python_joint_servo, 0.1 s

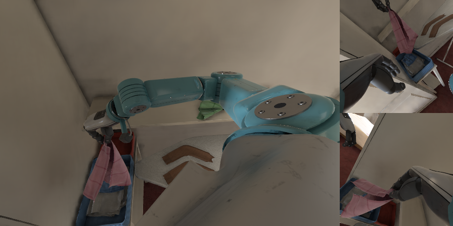R joints 50 51 -60 129 44 -66 36, 409 -130 1298, 11 6 -99, 80 58 13, 0, tips 15 37 125, 21 49 125, 8 50 126. L joints 26 63 -56 129 45 -50 14, 328 187 1185, 0 0 -100, -67 74 0, 31, tips 15 -24 124, 21 -70 125, 4 -70 125. Torso joints 651. Base. Head -49 46. Camera 64 -61 1710, 46 -52 -72, -75 -66 0
right.servo_j([0.881, 0.898, -1.056, 2.253, 0.763, -1.144, 0.624])
right.gripper.move(0.000)
right.move_thumb(0.015, 0.037, 0.125)
right.move_index(0.021, 0.049, 0.125)
right.move_middle(0.008, 0.050, 0.126)
left.servo_j([0.447, 1.095, -0.972, 2.247, 0.792, -0.870, 0.245])
left.gripper.move(0.031)
left.move_thumb(0.015, -0.024, 0.124)
left.move_index(0.021, -0.070, 0.125)
left.move_middle(0.004, -0.070, 0.125)
torso.move(0.651)
base.move(0.000, 0.000, 0.000)
head.move(-0.850, 0.799)

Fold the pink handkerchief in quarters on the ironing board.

right.servo_j([0.965, 0.779, -1.088, 2.202, 0.885, -1.237, 0.545])
right.move_thumb(0.019, 0.072, 0.109)
right.move_index(0.018, 0.027, 0.113)
right.move_middle(0.005, 0.039, 0.120)
left.servo_j([0.438, 1.171, -0.987, 2.220, 0.887, -0.771, 0.120])
left.gripper.move(0.030)
